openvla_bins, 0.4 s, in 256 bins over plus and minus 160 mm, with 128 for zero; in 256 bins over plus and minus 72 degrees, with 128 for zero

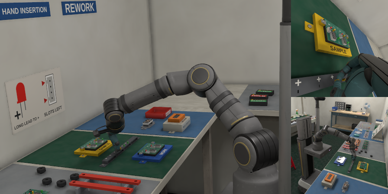R -104 199 1410, 23 93 28, -28 -21 94, 0, tips 14 32 90, 16 46 92, 5 37 57. Camera 527, -7 -97 -23

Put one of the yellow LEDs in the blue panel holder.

137 112 122 128 102 122 0 128 128 128 128 128 128 128 128 128
